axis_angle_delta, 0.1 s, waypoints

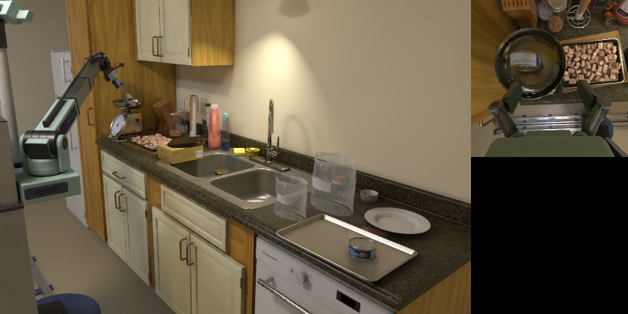R 679 637 1254, 56 0 -83, 0 -100 0, 96. Base. Camera -355 -1878 1568, 59 76 -28, 79 -61 1

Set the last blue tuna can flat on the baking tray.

position: 0.3 6.4 -0.3; rotation: 0.50 0.20 0.84 0.6
base: 0.0 0.0 0.0
